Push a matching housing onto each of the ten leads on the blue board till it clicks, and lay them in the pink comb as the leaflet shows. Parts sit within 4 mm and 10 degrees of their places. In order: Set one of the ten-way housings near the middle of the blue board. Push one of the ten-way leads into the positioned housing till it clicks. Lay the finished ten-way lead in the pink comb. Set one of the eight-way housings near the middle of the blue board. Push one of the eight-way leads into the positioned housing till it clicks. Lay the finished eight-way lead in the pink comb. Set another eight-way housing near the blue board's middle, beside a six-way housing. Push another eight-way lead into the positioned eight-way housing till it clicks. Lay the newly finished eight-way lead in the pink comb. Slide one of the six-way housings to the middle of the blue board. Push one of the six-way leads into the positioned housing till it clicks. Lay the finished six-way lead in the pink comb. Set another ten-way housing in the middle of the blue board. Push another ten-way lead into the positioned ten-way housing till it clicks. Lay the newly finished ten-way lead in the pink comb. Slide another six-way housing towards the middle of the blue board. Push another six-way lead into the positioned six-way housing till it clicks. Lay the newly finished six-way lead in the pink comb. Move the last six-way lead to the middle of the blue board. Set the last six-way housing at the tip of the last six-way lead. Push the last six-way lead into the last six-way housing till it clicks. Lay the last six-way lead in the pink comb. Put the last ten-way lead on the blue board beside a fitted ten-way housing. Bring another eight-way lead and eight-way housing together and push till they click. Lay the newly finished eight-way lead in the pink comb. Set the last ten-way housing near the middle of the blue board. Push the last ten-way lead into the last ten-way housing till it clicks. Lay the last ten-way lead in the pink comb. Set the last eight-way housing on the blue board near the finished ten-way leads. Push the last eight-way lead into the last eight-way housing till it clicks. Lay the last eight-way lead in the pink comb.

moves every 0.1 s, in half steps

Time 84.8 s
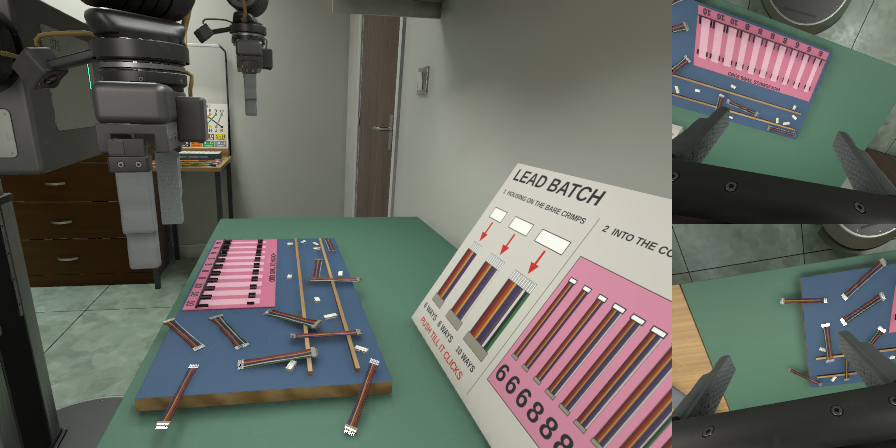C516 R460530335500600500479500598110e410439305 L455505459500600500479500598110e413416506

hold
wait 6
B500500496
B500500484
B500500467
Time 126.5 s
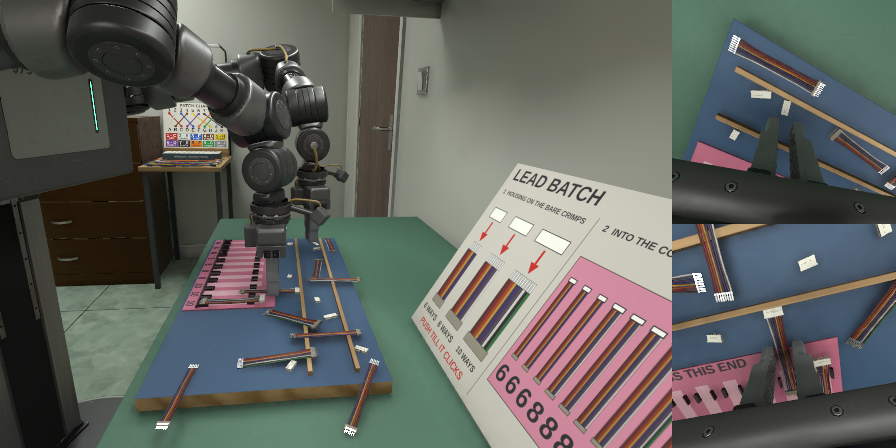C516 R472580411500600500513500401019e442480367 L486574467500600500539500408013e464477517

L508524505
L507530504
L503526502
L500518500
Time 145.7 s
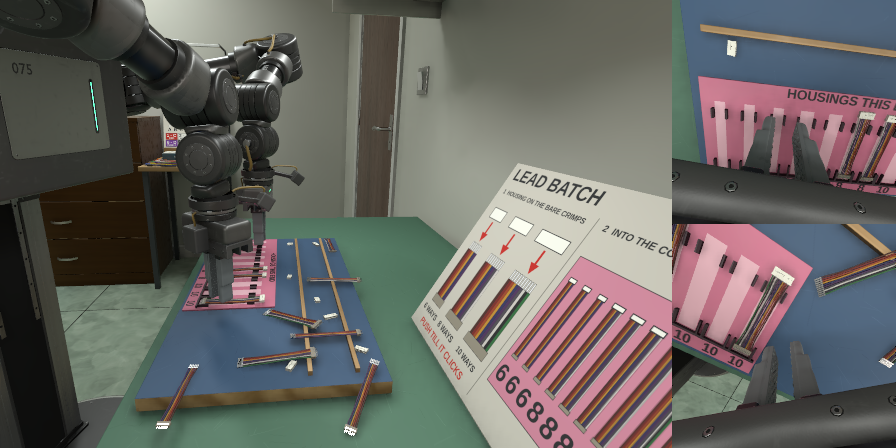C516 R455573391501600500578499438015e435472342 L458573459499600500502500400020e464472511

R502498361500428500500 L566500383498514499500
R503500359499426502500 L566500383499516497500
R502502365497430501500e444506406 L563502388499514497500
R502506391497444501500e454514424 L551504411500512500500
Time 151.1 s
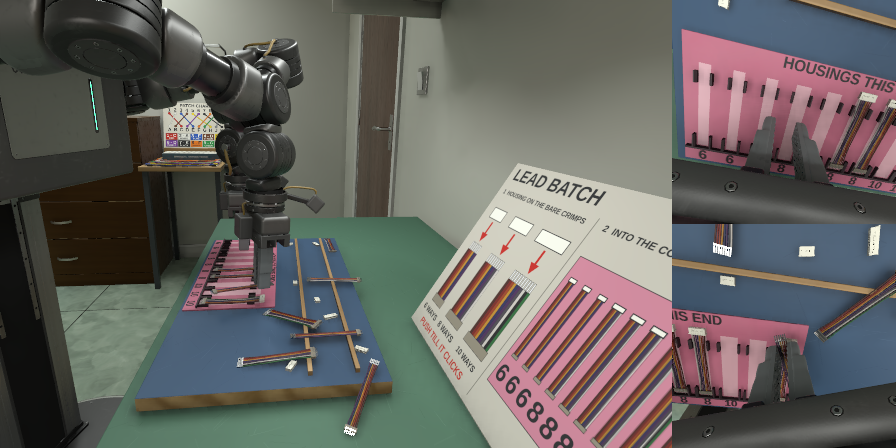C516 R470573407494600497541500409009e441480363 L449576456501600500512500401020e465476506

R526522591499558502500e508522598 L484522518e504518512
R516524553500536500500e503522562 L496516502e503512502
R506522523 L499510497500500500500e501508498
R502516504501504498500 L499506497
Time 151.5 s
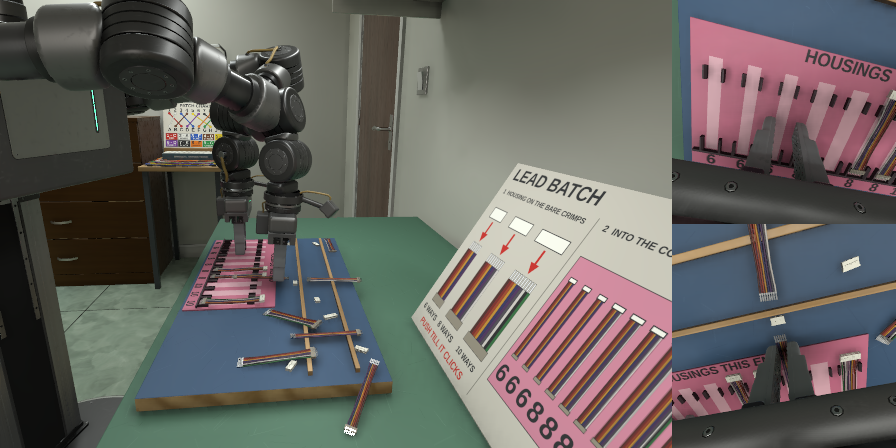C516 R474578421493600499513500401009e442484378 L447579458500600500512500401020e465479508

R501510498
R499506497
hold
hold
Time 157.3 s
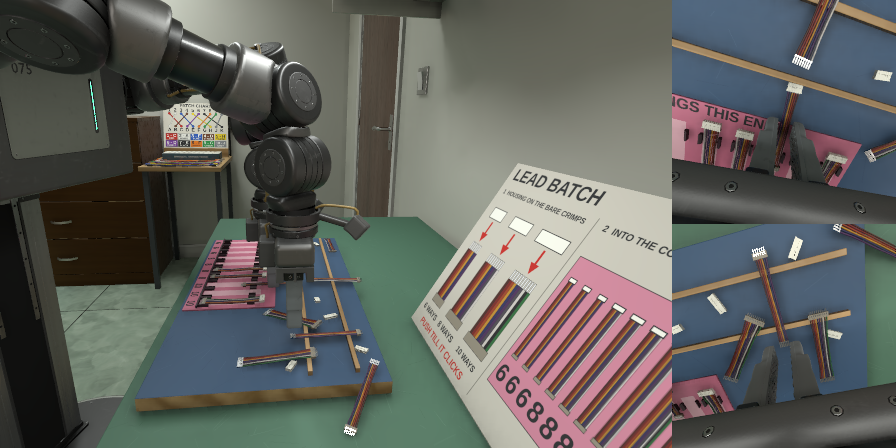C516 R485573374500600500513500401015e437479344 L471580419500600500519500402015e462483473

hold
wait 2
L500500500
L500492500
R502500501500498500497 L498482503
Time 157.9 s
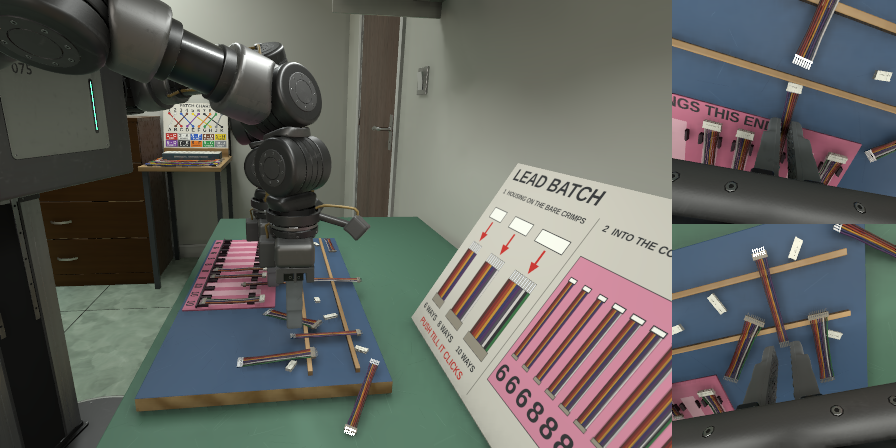C516 R485573374500600500513500401015e437479344 L471579419500600500519500402009e462483474

R508500513500492500500 L492472519500502500500
R516500530500482500500 L483472541e508470543
R532500554500470500500 L470476576500502500500e513468575
R542502571500460500500 L460482605500502500500e515474601
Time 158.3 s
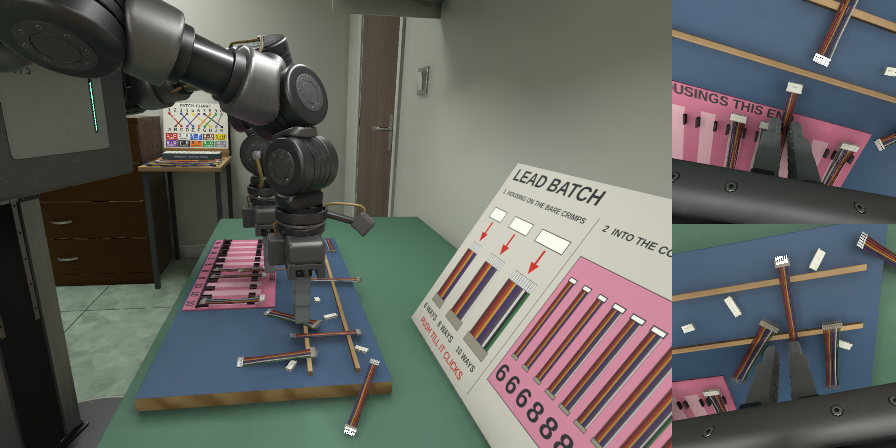C516 R489573379500600500524500403012e439479351 L468574427501600500518500402009e463477482

R540504567498464499500 L454490623500504500500e512480613
R528504549498472499500 L451496626
R514502523501486498500 L451500623502504501500
R506500506501494498500 L450500620502504501500
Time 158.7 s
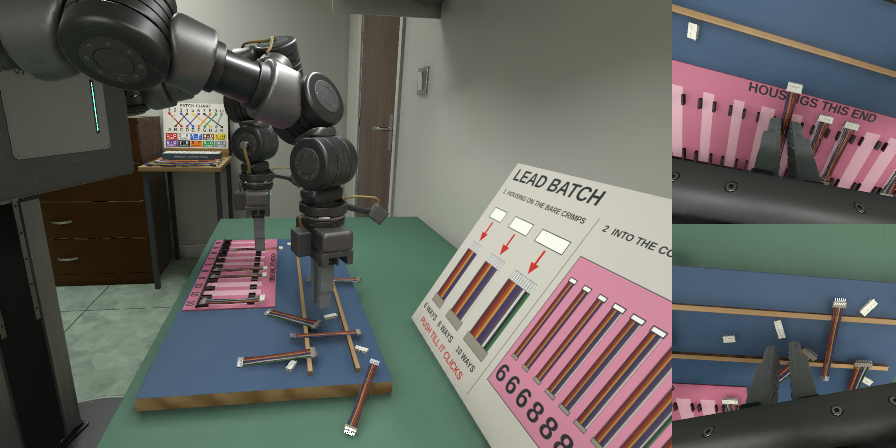C516 R495574389500600500542500409012e442481365 L459573451501600499516499401009e465474504

L450504620502504501500
L454508615500504500500
L464514596e484506580
L472518568e487508556
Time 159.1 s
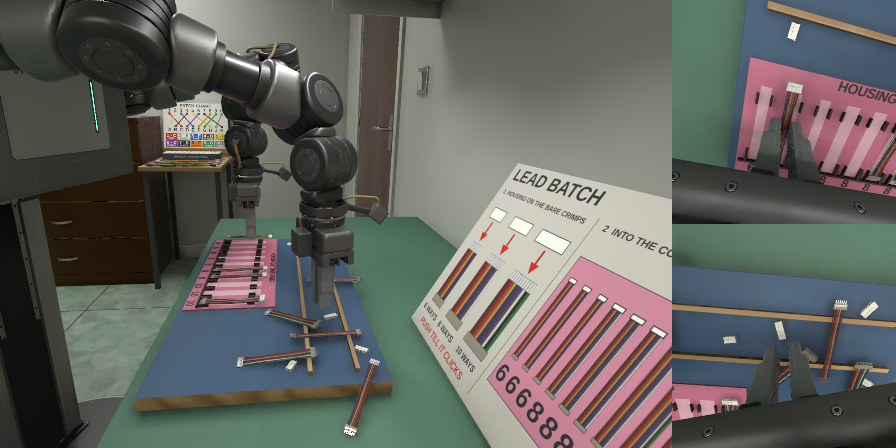C516 R495574389500600500543500410012e442481364 L451574471502600499513499401009e462475525

L485518533503500499500e497512527
L495516511e501516506
hold
L500504500
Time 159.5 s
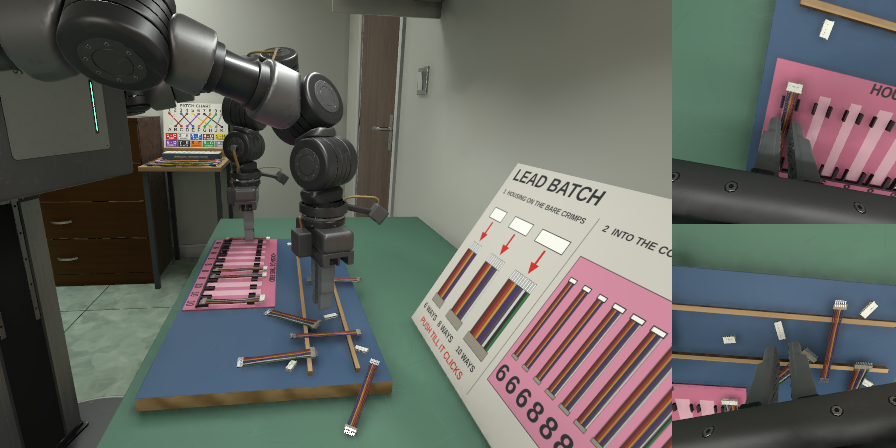C516 R495574389500600500543500410012e442481364 L449577477502600500513500401009e462478527

hold
hold
hold
R511514505500498500500 L501506498
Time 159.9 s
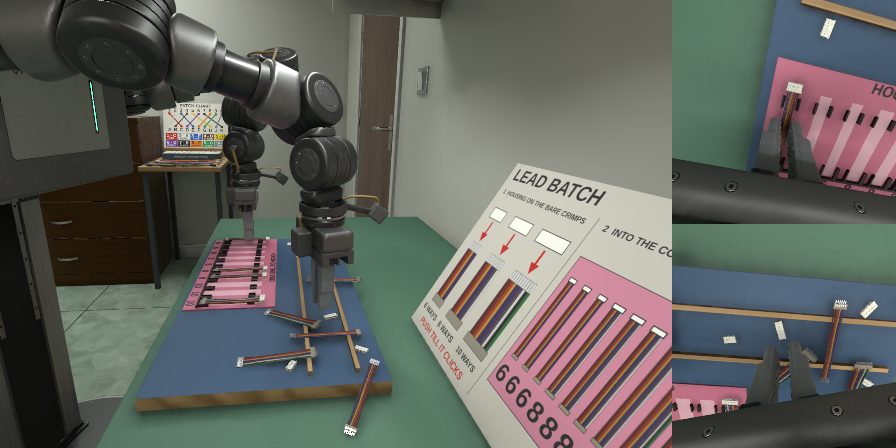C516 R495574389500600500543500410012e442481364 L448577477502600500513500401009e462478527

R520526510500496500500 L501510498
R517530511500496500500 L500512500
R508526505 L500508500500502500515
R500518500 L498502499500502500506
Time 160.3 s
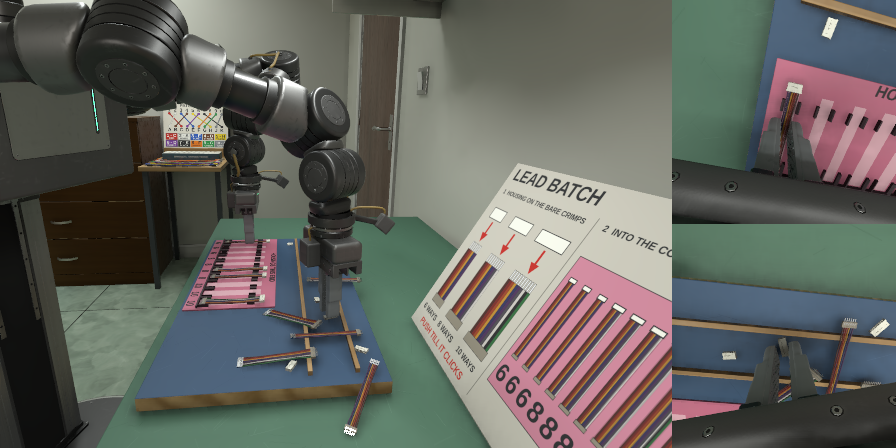C516 R498579391500600500545500410012e442486369 L448579477502600500513500401009e462479527

R498512499
hold
R500500500500500500488
L502492501
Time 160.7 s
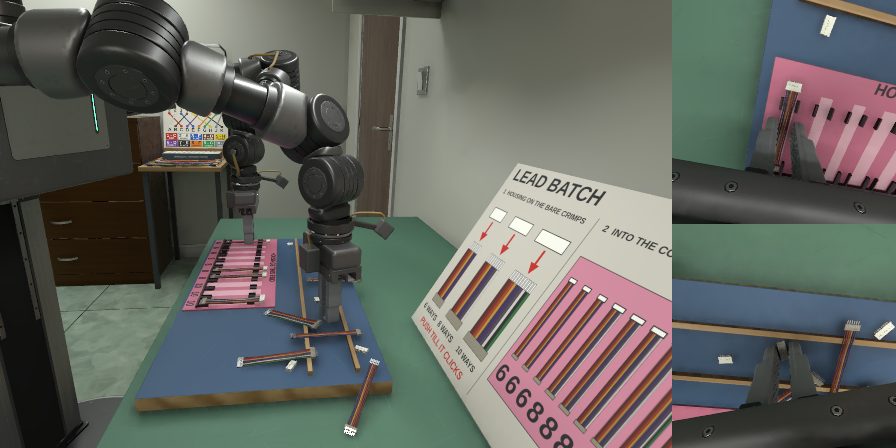C516 R498580390500600500545500410012e443487369 L448579477502600500512500401015e462479527

L503482499
L520474494
L542472487
L578478479499498502500
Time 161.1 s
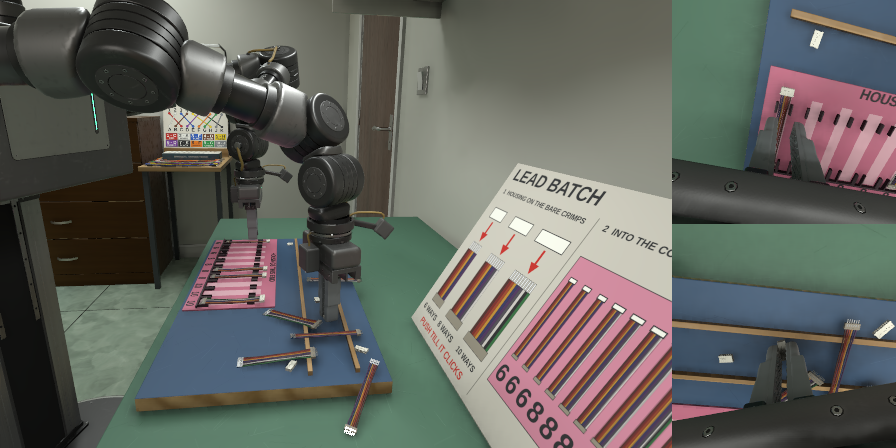C516 R497580390500600500545500410007e443487369 L452575476502600500512500401015e461476528

R500498500 L607484472e502484487
R500488500 L623496468499500502500
R499478502500502500500 L622506467
R493472510500518500500 L596520474
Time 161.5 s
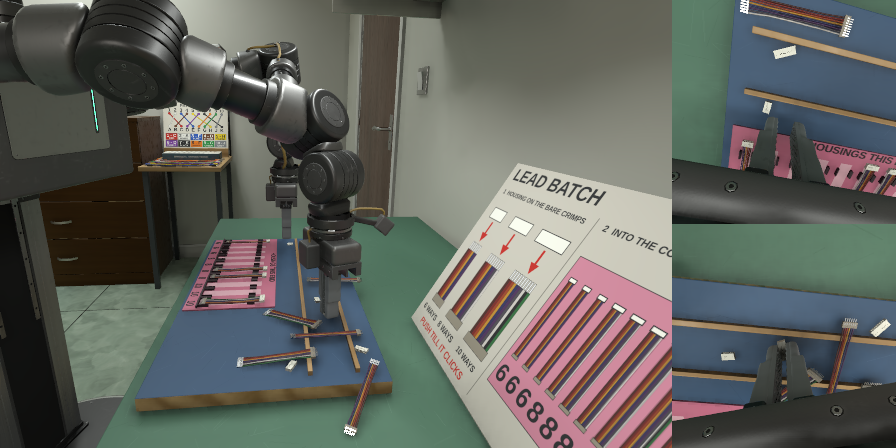C516 R497578390500600500544500410007e442485369 L474574470500600500513500401015e463475523

R486472522500540500500 L567526482500500500500
R474474540500572500500 L534526491
R464480555500596500500 L512522496
R459490564501610503500e501506506 L501516498
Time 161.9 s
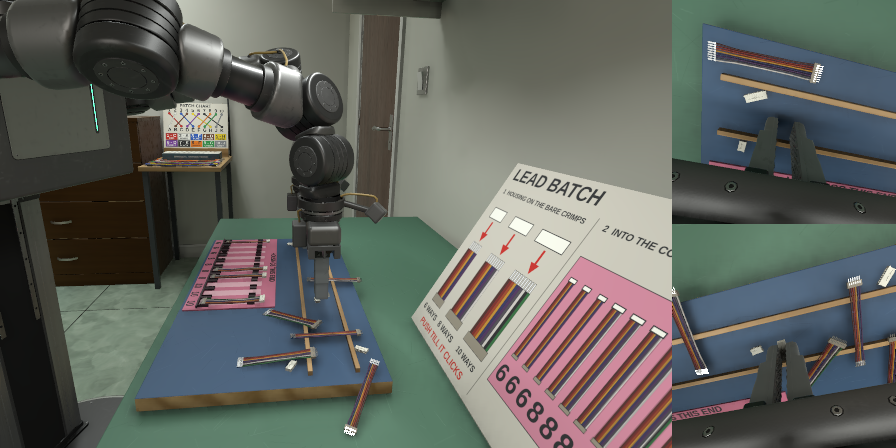C516 R494573396501600500511500401007e442484368 L483578468499600500513500401015e464479518

R457496565501614503500e501502513 L498512499
R457502565500616500500e500492522
R459502566500616500500e500496522
R459506566500616500500e500498529
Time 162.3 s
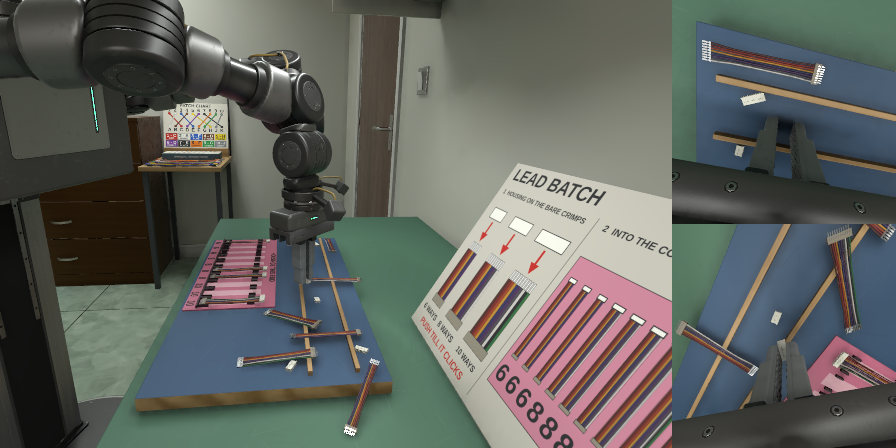C516 R485573411501600500431500428007e442483371 L483580467500600500513500401015e464481517

R460510562502610501500e500500529
R467520550502590501500e501508524
R477524535502564501500
R489526517500534500500 L500500500
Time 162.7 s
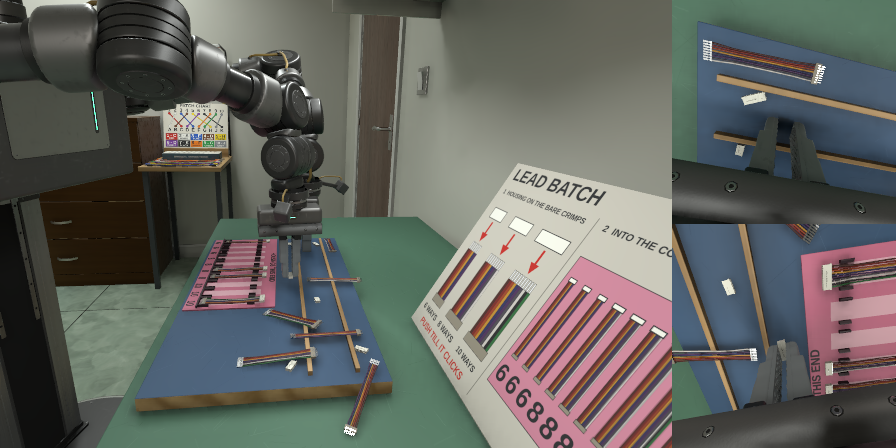C516 R479576421500600500402500482007e443485376 L483580468500600500513500401015e464480517

R496524507
R500518500500502500500
R500512500500500500514
R500504500500500500506
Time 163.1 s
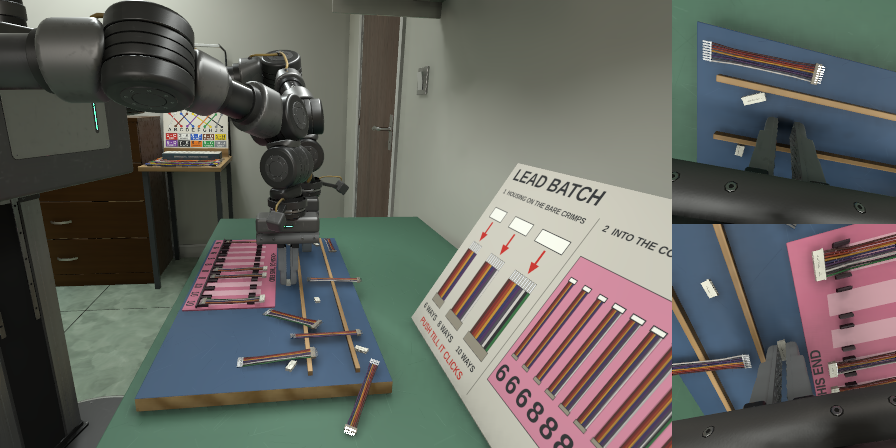C516 R478580422500600500401500488007e443488377 L483580468500600500513500401015e464481518

R500500500
hold
R501498498
R500488500
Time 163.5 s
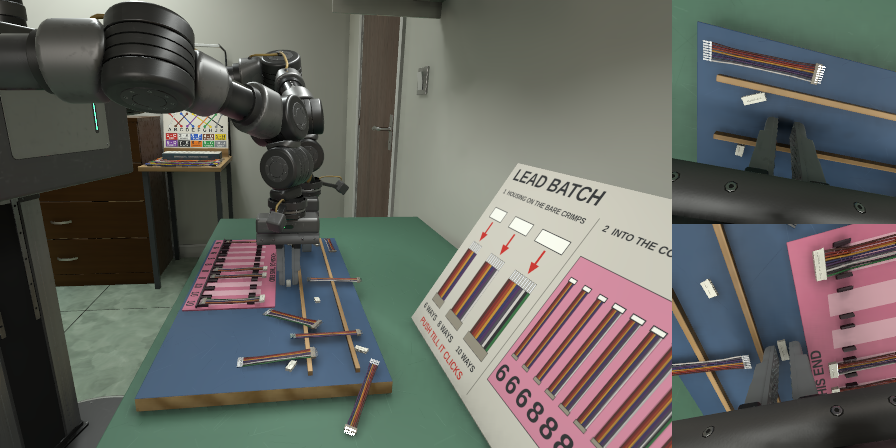C516 R478580422500600500401500487013e443488377 L483580468500600500513500401015e464481518

R498476499500496500510
R499470494500482500500
R499470490502462501500
R499476483502432501500
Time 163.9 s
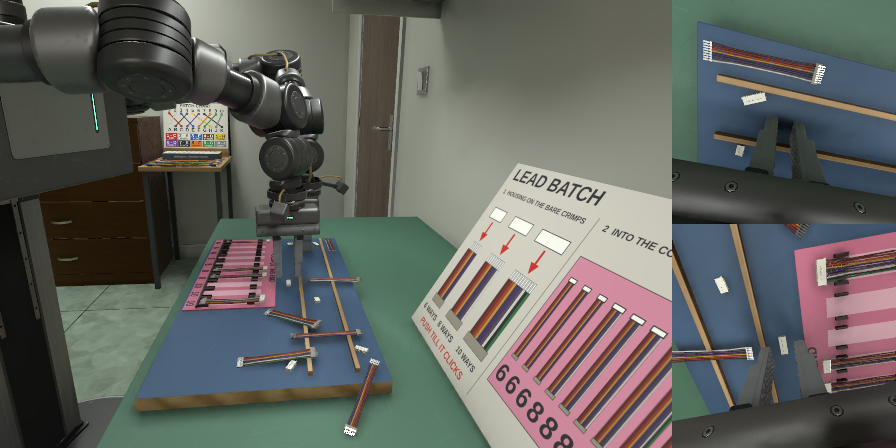C516 R478575421500600500403500476023e442484376 L483580468500600500513500401015e464481518

R499482476502408501500
R498490470502394501500
R498496470502392501500
R497500472502392501500e494466491
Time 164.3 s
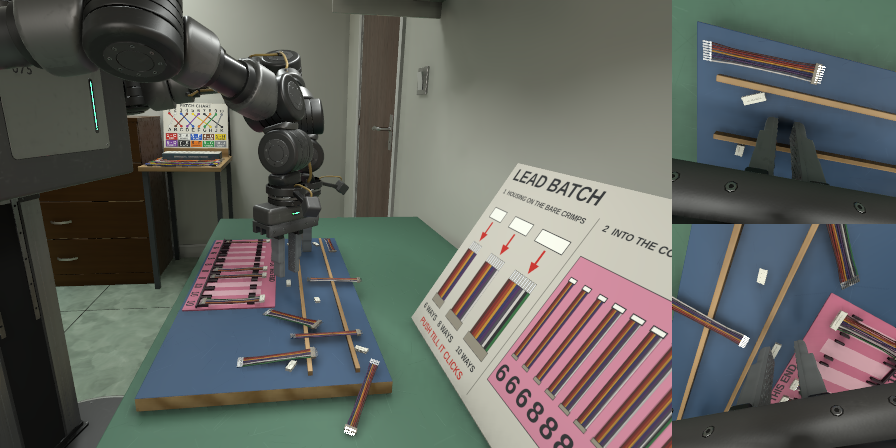C516 R478573416499600501432500427023e442478372 L483580468500600500513500401015e464481518

R500500471501390503500
R500498471501390503500
R499498473501390503500
R498500470501390503500e497486493
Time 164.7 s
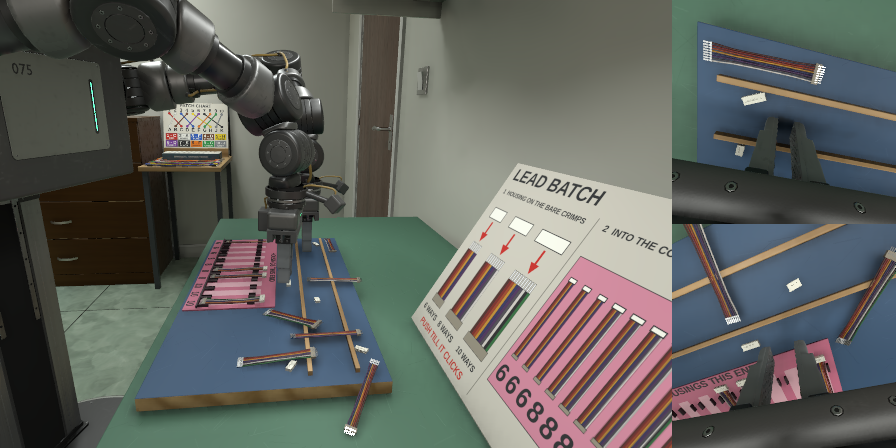C516 R478573410497600500509500400023e440472372 L483580468500600500513500401015e464481518

R498500470499390502500e499496490
R498500470499392502500e500500486
R498500470499390502500e499496487
R500500471499392502500e499500483
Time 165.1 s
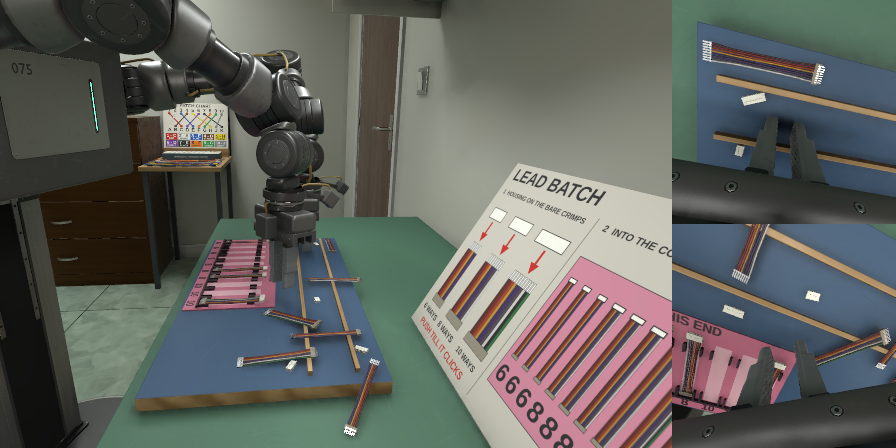C516 R477573404497600496575500433023e440471369 L483580468500600500513500401015e464481518

R499500473497392501500e499500480
R499500473497390501500e498496482
R498500470497388501500e496494476
R498500470497390501500e496498469
